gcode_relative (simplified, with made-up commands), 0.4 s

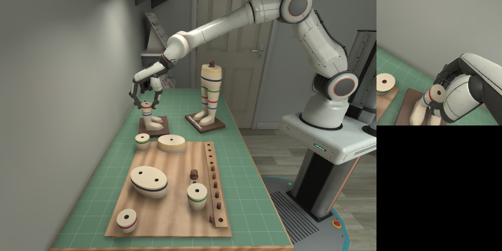R 768 -334 143, 7 -2 -100, 90 -44 7, 39, tips 22 37 176, 33 97 177, 9 96 177, -15 61 80, -31 59 72. Base. Camera 910 464 492, -34 -80 -50, -92 39 1

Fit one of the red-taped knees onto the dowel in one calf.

G91 G1 X4.1 Y-2.0 Z13.3 A-0.5 B-0.8 C0.0 S24.1
